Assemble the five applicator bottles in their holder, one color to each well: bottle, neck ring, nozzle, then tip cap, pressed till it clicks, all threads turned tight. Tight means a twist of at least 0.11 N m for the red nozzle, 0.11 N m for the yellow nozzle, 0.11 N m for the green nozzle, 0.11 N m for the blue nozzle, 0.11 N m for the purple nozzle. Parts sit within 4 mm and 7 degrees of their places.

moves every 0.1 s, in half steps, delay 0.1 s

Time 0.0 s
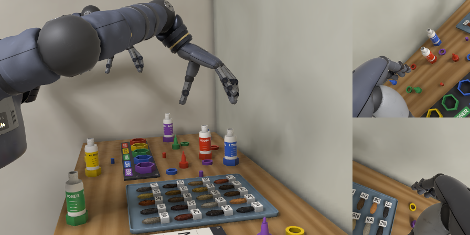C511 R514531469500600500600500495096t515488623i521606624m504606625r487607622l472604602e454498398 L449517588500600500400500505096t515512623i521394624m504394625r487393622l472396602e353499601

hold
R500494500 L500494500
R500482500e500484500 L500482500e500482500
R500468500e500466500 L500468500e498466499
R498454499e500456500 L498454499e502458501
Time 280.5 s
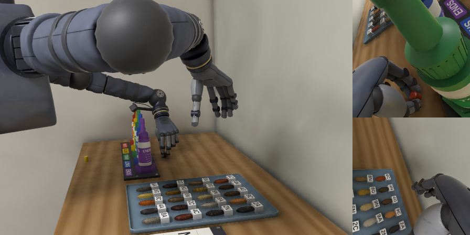C511 R513541466500600500558500581096t515488623i521606624m504606625r487607622l472604602e483497367 L482596587500600500468500595006t515464624i524442626m507444625r490459565l479461558e408522588

L500490504500492500500t501489497i499507498m499505498r500500497
L499464514500474500500t501490497r500500497l501500498
L498440532500456500500l500500498e445456543
L495428552500450500500r500500497l500500498
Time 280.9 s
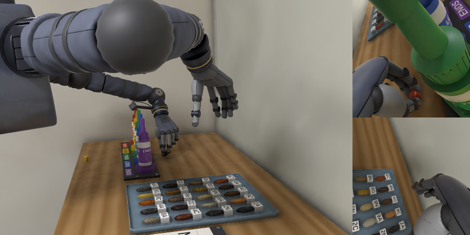C511 R514541466500600500558500581096t515488623i521606624m504606625r487607622l472604602e483497367 L482591589500600500456500590005t515463624i524442626m506444625r490460561l479460555e401517594

L493426564500450500500t502492497i498505498m500504498l500500498
L492428570500450500500t501493498m500503499r500499497l500499498
L489432573500450500500l500499498
L482432574500450500500
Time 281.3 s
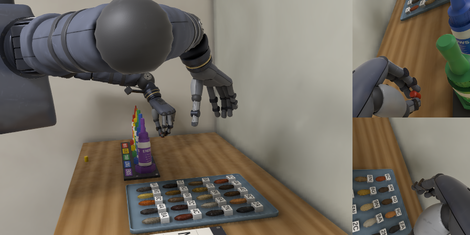C511 R513541466500600500558500581096t515488623i521606624m504606625r487607622l472604602e483497367 L480575603500600500426500567005t515463624i524442625m506444625r490460558l478460553e390508600

L472434573500450500500r500499499l500499499e441456520
L462436571500450500500e435456518
Re500496500 L453440565500452500500e432456514
L445442560500452500500r500498499
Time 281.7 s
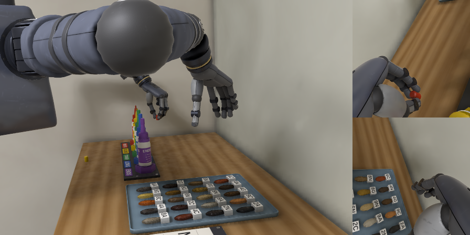C511 R513541466500600500558500581096t515488623i521606624m504606625r487607622l472604602e483497367 L474561618500600500406500535005t514464624i524442625m506444625r490459557l478459552e377499604

L438446555500450500500
L431454550500450500500
L431462544500450500500t502491497
L444480534500450500500t502490497i499506498m500504498
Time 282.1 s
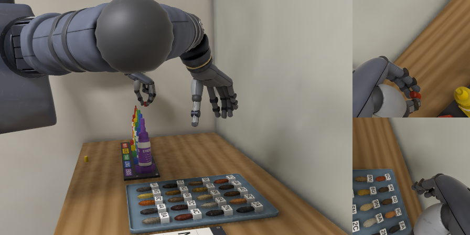C511 R513541466500600500558500581096t515488623i521606624m504606625r487607622l472604602e483496367 L460550630500600500400500499005t514464624i524442625m506444625r490457556l478459551e360492605

L461494523500458500500t502489497e459482495
L481500510500478500500
hold
Li499507498
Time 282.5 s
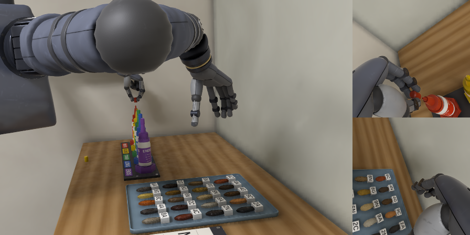C511 R513541466500600500558500581096t515488623i521606624m504606625r487607622l472604602e483497367 L453549634501600500403501475005t515463624i524442625m506445625r490457556l478459551e354490604

L502500501499500502500
hold
hold
L498502499
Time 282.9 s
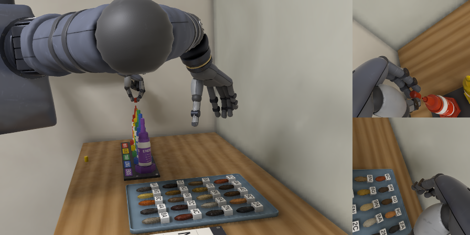C511 R513541466500600500558500581096t515488623i521606624m504606625r487607622l472604602e483497367 L453549634500600500403500475004t515463624i524443626m506444625r490457556l478459551e355490604

L498506499
L498510499t502493498i498505498m500502499
L499512497
L499512497
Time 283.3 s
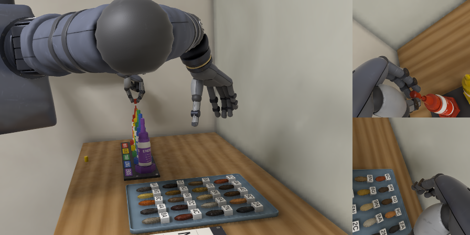C511 R513541466500600500558500581096t515488623i521606624m504606625r487607622l472604602e483497367 L453550634500600500403500475005t515463624i524442626m506444625r490457556l478459551e354490604

L498512499t501493498
L498512499
L500512500
L500510500
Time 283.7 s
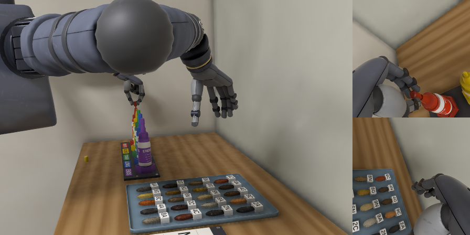C511 R513541466500600500558500581096t515488623i521606624m504606625r487607622l472604602e483497367 L452553634500600500403500475005t515463624i524442626m506444625r490457556l478459551e355491604

L500510500
L500510500
hold
hold
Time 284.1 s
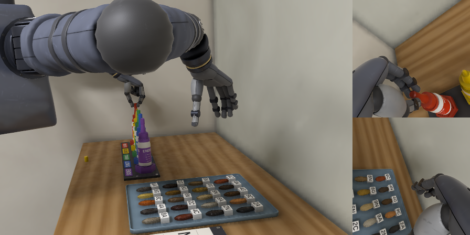C511 R513541466500600500558500581096t515488623i521606624m504606625r487607622l472604602e483497367 L453554634500600500403500475005t515463624i524442625m506444625r490457556l478459551e355492604

Lt501491497i499506498m500503499
Lt501492498
Lt501496499i499503499m500502500
L500504500t500499500i500501500m500501500
Lt500501500i500499500m500499500
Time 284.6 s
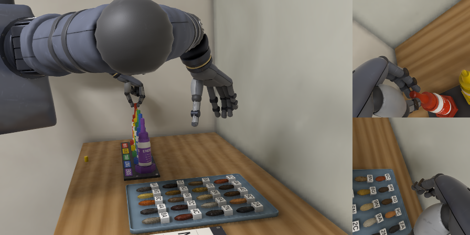C511 R513541466500600500558500581096t515488623i521606624m504606625r487607622l472604602e483497367 L453554634500600500403500475006t514464624i524442625m506444626r490457556l478459551e355492604

Lt500502500i500497500m500497500
L499502502t500503500i500496500m500496500
L499496502t501506500i500493500m500492500r500501501l500501501
L500482500t501510500i500491500m500489500r500500503l500501504
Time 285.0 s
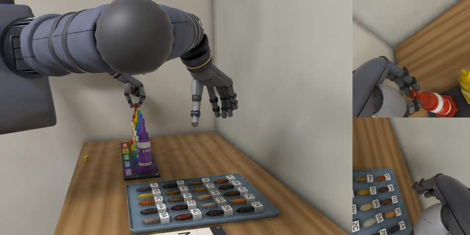C511 R513541466500600500558500581096t515488623i521606624m504606625r487607622l472604602e483497367 L452555634500600500403500475012t514467625i524439626m506441626r490457556l478459551e355492604

L501468498r500502506l500501503
L496464500r500501503l501502504
L482476502r500503504l501502503
L473492503r500502504l501501503
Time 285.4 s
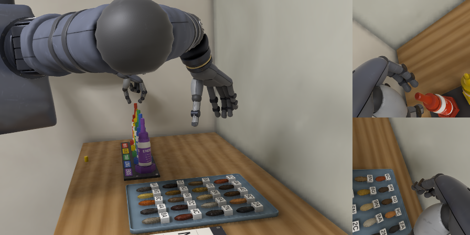C511 R513541466500600500558500581096t515488623i521606624m504606625r487607622l472604602e483497367 L452549634500600500403500475030t515475625i524431626m506431626r490459561l478461556e353491604

L475502503
L484508502l500500502
L491512501r500499501
L498514499r500499501l500500501
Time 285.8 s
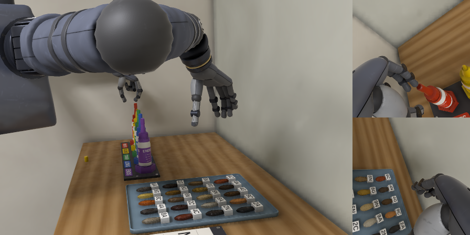C511 R513541466500600500558500581096t515488623i521606624m504606625r487607622l472604602e483497367 L447550634500600500403500475030t515476625i524431626m506431626r490461565l479462559e349491603

L501516498
L498522499
L496528500
L496534500
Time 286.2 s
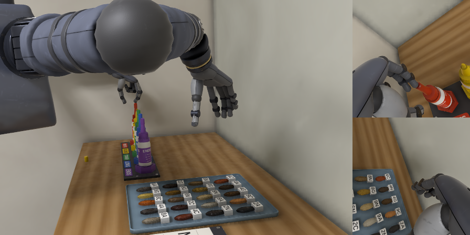C511 R513541465500600500558500581096t515488623i521606624m504606625r487607622l472604602e483497367 L448551634502600500403502475029t515476625i523432625m506431626r490460566l479461559e349492603

L496540500e504498500
Re500498500 L494544500i501497502e504500501
Li501495502
hold
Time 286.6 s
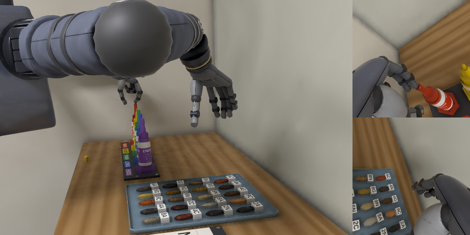C511 R513541465500600501558499581096t515488623i521606624m504606625r487607622l472604602e483496367 L448551634504600501403504475028t515476625i523434624m506431626r490460566l479461559e349492603

Li501493503
Li502493503
Li502493503
L493538502i502492503
L493524502
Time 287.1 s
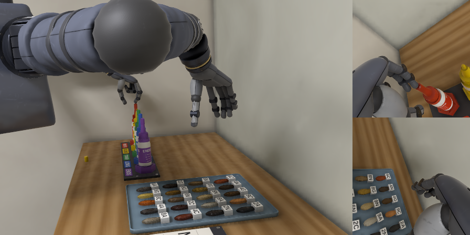C511 R513541465500600500558499581096t515488623i521606624m504606625r487607622l472604602e483496367 L448551634505600501403505475029t515476625i523433625m506431626r490460566l479461559e349492603

L495510502i502492502
L499498502
L501486498500498506500
L494476489501494503500
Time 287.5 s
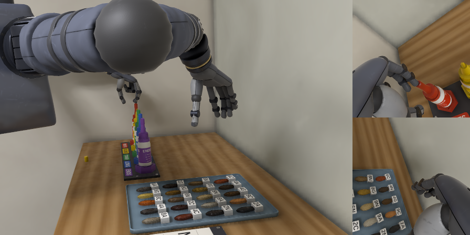C511 R513541466500600500558500581096t515488623i521606624m504606625r487607622l472604602e483497367 L447550634501600500403501475032t515476625i525426627m506431626r490460566l479461559e349491603

L482476474500492500500i499503499
L465496457500490500500i499505499
L453520443499490502500i499505499
L447538437500490500500
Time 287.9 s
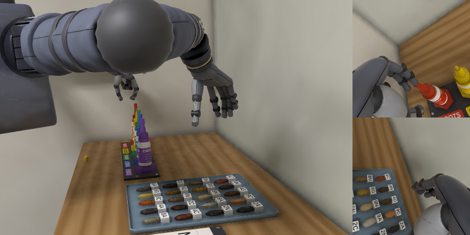C511 R513541466500600500558500581096t515488623i521606624m504606625r487607622l472604602e483496367 L442548627500600500405500468031t515476625i524429626m506431626r490460566l479461559e340491601

L447548432500490500500
L448552430500490500500
L447554432499490502500
L449556433497490501500
